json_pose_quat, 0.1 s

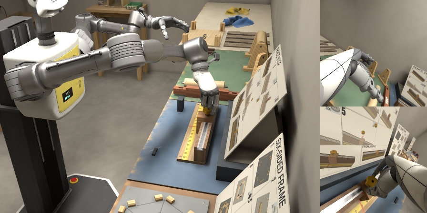R 690 14 118, 0 1 -100, 53 -85 -1, 23, tips 14 23 134, 17 75 135, 7 49 67, -11 47 60. L 461 479 264, 72 -59 -38, -68 -70 -22, 104, tips 9 10 133, 25 -112 135, 6 -113 135, -11 -113 131. Base. Camera 809 -1088 750, -24 84 -49, 97 26 -2
{"right": {"position": [0.690, 0.014, 0.118], "rotation": [0.006, -0.962, -0.274, 0.001], "gripper": 0.023, "thumb": [0.014, 0.023, 0.134], "index": [0.017, 0.075, 0.135], "middle": [0.007, 0.049, 0.067], "ring": [-0.011, 0.047, 0.060]}, "left": {"position": [0.461, 0.479, 0.264], "rotation": [0.124, 0.744, -0.370, 0.543], "gripper": 0.104, "thumb": [0.009, 0.010, 0.133], "index": [0.025, -0.112, 0.135], "middle": [0.006, -0.113, 0.135], "ring": [-0.011, -0.113, 0.131]}, "base": [0.000, 0.000, 0.000]}

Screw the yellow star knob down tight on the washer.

{"right": {"position": [0.689, 0.015, 0.118], "rotation": [-0.003, -0.994, -0.112, 0.003], "gripper": 0.008, "thumb": [0.015, 0.036, 0.132], "index": [0.017, 0.064, 0.134], "middle": [0.007, 0.049, 0.068]}, "left": {"position": [0.461, 0.479, 0.265], "rotation": [0.124, 0.743, -0.370, 0.543]}}
